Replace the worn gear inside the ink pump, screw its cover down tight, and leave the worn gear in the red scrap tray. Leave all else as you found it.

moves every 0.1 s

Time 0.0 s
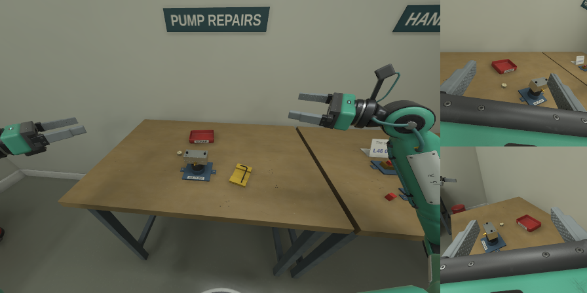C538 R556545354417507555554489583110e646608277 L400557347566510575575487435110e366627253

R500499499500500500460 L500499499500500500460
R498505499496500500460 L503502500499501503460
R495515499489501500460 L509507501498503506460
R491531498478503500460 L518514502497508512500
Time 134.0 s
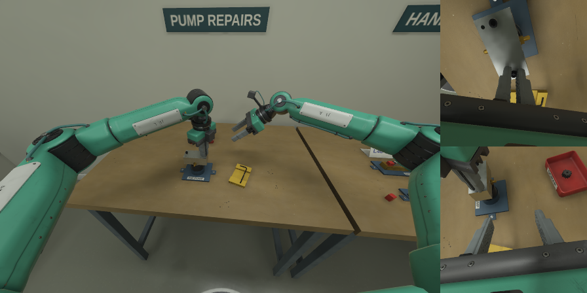C538 R516590381425565506509500600064e627558316 L487603364500600501565500576008e405563321

L500499498500562500500
L500499498500563500500
L499499498500563500500
L499499498500563500500
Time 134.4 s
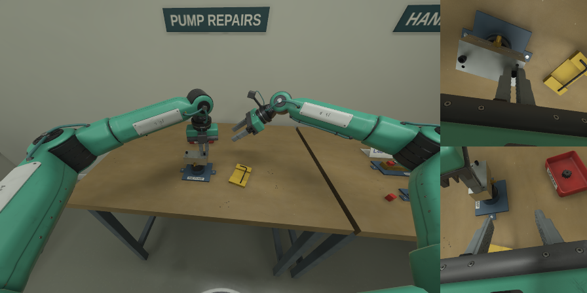C538 R515590381425565506509500600064e627558316 L487603364500600500600500497008e405563321

L499499498501562500500
L499499498501562500500
L499499498500563500500
L499499498500563500500
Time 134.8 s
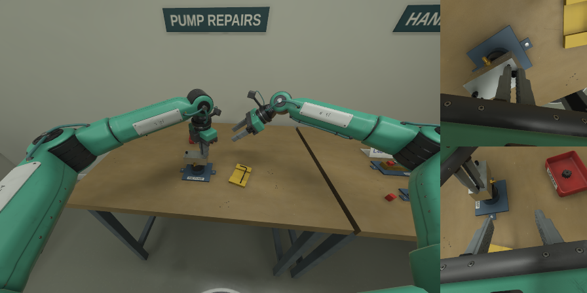C538 R516590381425565506509500600064e627558316 L487603364500600500560500420008e405562321

L499499498500563500500
L499499499500562500500
L499499499501562500500
L499499499501562500500
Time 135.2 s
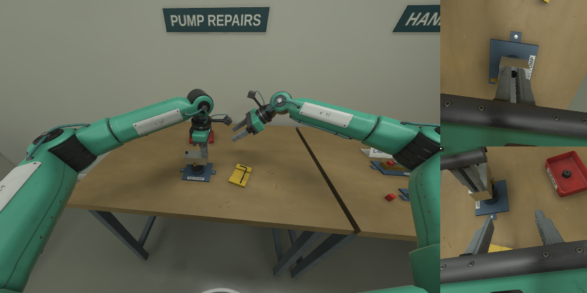C538 R516590381425565507509500600064e627558316 L487603364500600500475500403008e405562321

L498499499501563500500
L498499499500563500500
L499499499500563500500
L499499499501562500500
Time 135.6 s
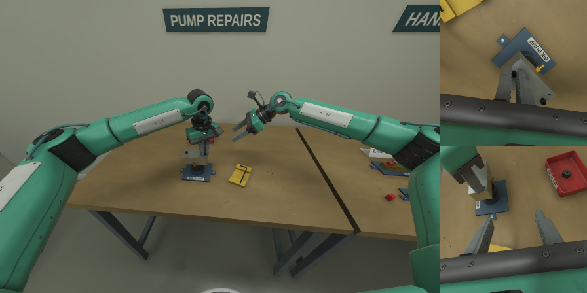C538 R515590381425565506509500600064e627558316 L487603364500600500409500459008e405562321

L499499499501562500500
L499499499500563500500
L499499499500563500500
L499499499500563500500
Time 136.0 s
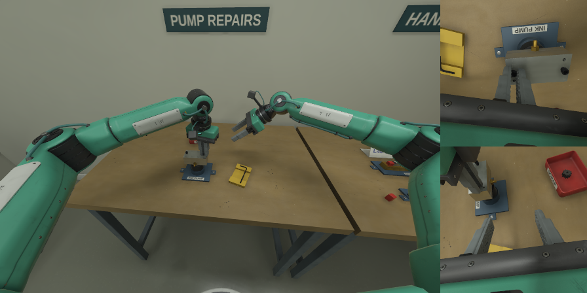C538 R515590381425565506509500600064e627558316 L487603364500600500411500546009e405562321

L499499499501559500500
L499499499501537500500
L499499499500515500500
hold
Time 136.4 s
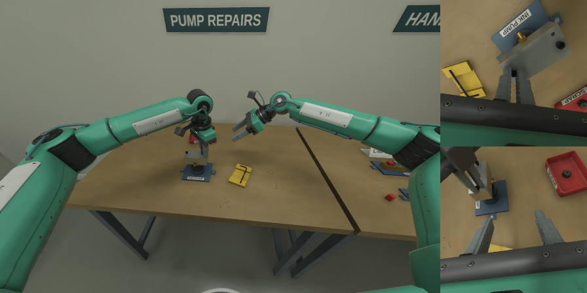C538 R515590381425565506509500600064e627558316 L487603364500600500440500580008e405562321

hold
L499499499501500500510
L499499499501500500509
hold
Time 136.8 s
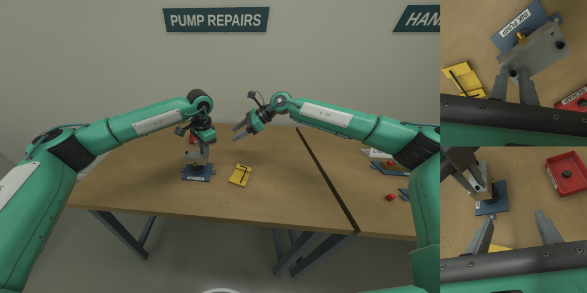C538 R516590381425565506509500600064e627558316 L487603364500600501440499580017e405562321

hold
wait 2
L499495499500475500500
L499492499499450500500
L500491498500438500500
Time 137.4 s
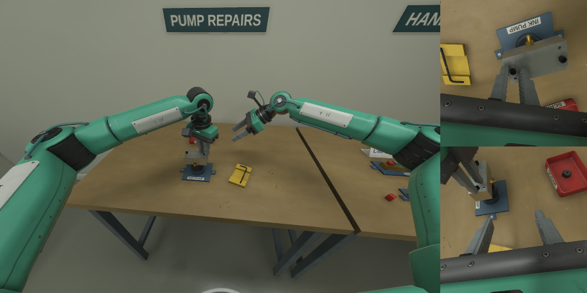C538 R515590381425565506509500600064e627558316 L487601364500600500411500546017e405561321

L499492498500438500500
L497493499500438499500
L494493500500438499500
L491494500500437500500
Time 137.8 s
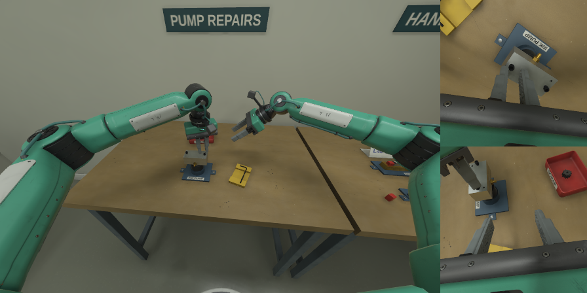C538 R516590381425565506509500600064e627558316 L486598364500600500409500459017e404560321

L489495500500438500500
L486496500500438500500
L484497500500438499500
L483497500500437499500
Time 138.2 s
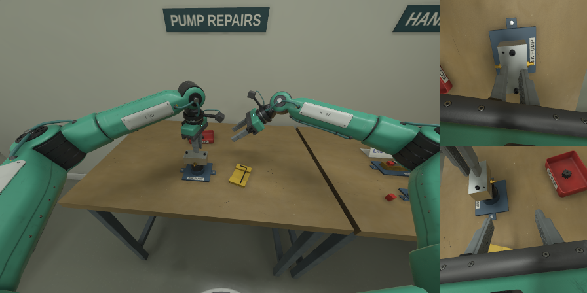C538 R516590381425565506509500600064e627558316 L480597365500600500475500403017e400559320

L483498500500437499500
L483499500500437500500
L483500500500438500500
L484500500499438500500
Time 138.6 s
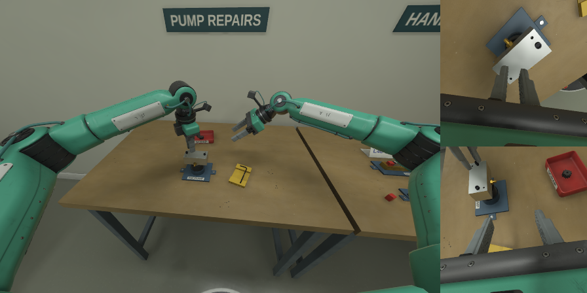C538 R516590381425565506509500600064e627558316 L473597365500600501560501420017e395559317

L486501501500437500500
L489502500500437500500
L491503500500438500500e495498497
L494503499500438499500
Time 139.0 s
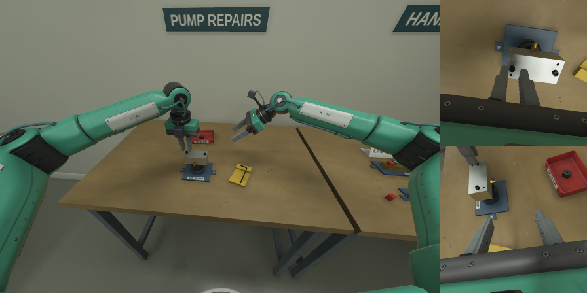C538 R516590381425565506509500600064e628558316 L469598366500600500600500497017e392558315

L497503499500438499500
L499504499500438500500
L499506499500438500500
L499507499500437500500
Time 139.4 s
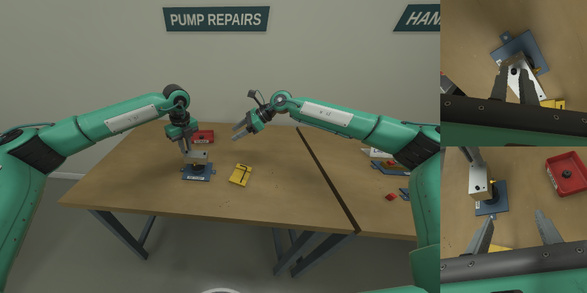C538 R516589381425565506509500600064e627558316 L468600366500600501565500576017e391559315

L499507499500441500500
L500505499500462500500
hold
hold
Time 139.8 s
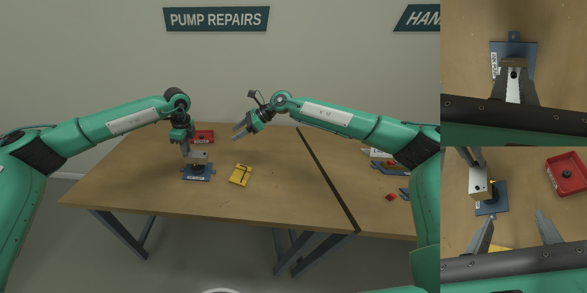C538 R516589381425565506509500600064e627558316 L468602366499600501525500597017e391560315

hold
L500498499500525500483
L500498499500549500500
L500499499500561500500
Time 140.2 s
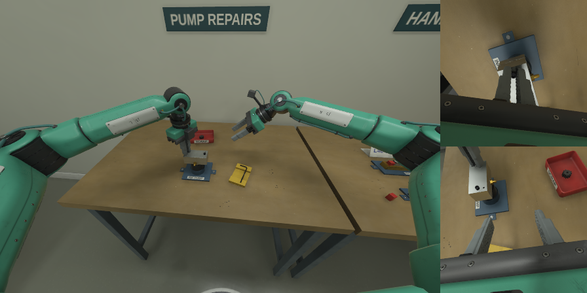C538 R516590381425565506509500600064e628558316 L469602366500600500564500577009e391560315

L500499499500561500500
L500499499500562500500
L499499498500562500500
L499499498500562500500
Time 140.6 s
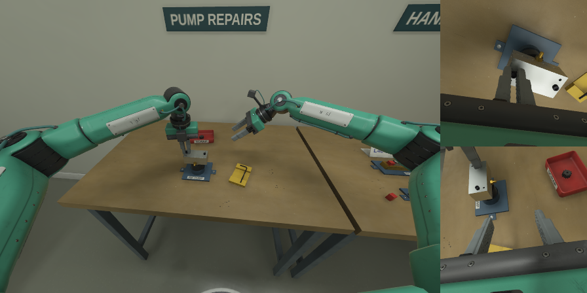C538 R516590381425565506509500600064e627558316 L469602366500600500600500498009e391561315

L499499498500562500500
L499499498501562500500
L499499499501562500500
L499499499500561500500
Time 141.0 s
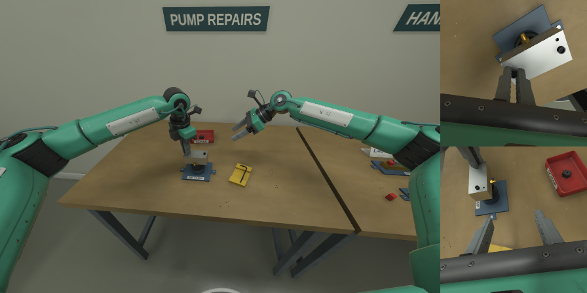C538 R516589381425565506509500600064e627558316 L469602366500600500561500421009e391561315

L499499499500561501500e502498501
L499499499501562501500
L499499499501562500500
L499499499500562500500
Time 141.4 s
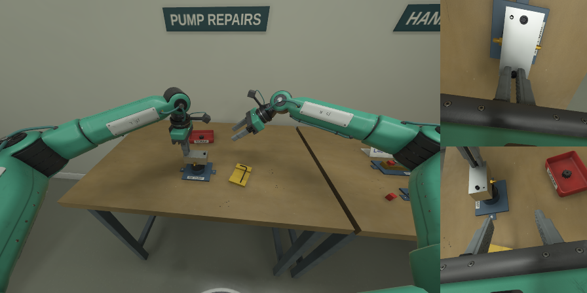C538 R516590381425565506509500600064e627558316 L469602366500600500478500403009e391561315

L499499499500561500500
L499499499500561500500
L499499499501562501500
L499499499501562501500
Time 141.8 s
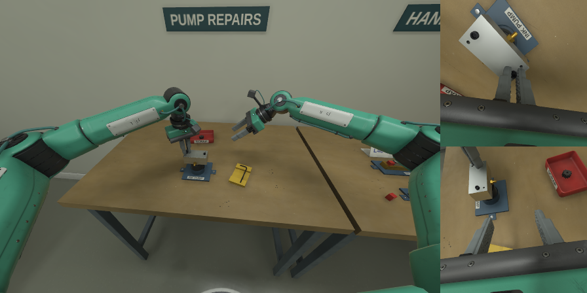C538 R516590381425565506509500600064e627558316 L469602366500600501410500456009e391561315

L499499499500561500500
L499499499500561500500
L499499499500562500500
L499499499501562500500
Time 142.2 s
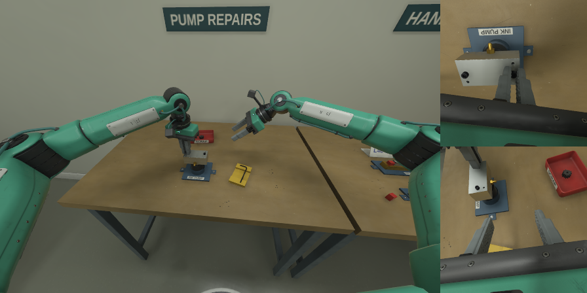C538 R516590381425565506509500600064e627558316 L469602366500600500409500541009e391562315

L499499499501558500500
L499499499500537501500
L499499499500515501500
hold
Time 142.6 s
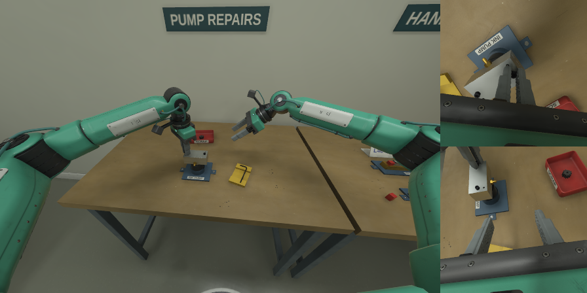C538 R515590381425565506509500600064e627558316 L469602366500600500436500577009e391562315

hold
L500499499500475500510
L500499499500450500506
L499499499500438500500e500498500
